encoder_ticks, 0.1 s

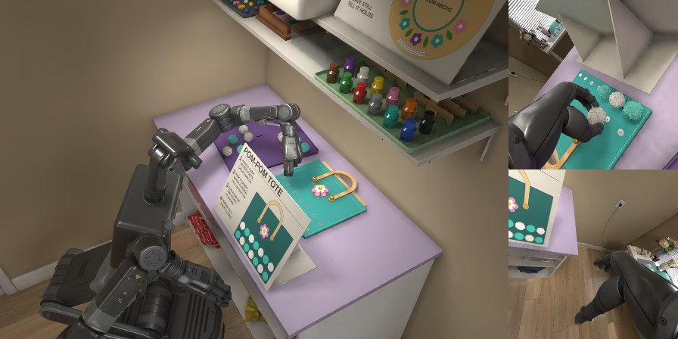R joints 57 111 17 123 118 -94 37, 320 -345 1044, 0 0 -100, 100 0 0, 96, tips 15 -12 123, 21 106 124, 4 106 125, -13 107 122, -28 104 102. L joints 116 62 -78 84 123 -89 -53, 535 302 892, 0 0 -100, -14 99 0, 29, tips 15 -25 124, 24 -68 125, 6 -69 125, -10 -43 56, -22 -41 51. Torso joints 101. Base. Camera 514 -955 2060, -6 73 -68, 100 6 -3
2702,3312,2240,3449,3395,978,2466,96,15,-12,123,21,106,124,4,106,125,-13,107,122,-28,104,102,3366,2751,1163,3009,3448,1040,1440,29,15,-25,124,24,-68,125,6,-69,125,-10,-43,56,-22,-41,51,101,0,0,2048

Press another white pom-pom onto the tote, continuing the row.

2702,3309,2237,3452,3392,979,2468,96,15,-12,123,21,106,124,4,106,125,-13,107,122,-28,104,102,3358,2689,1163,3037,3451,1071,1462,14,17,-50,116,22,-56,122,5,-56,120,-10,-43,56,-21,-41,51,102,0,0,2048
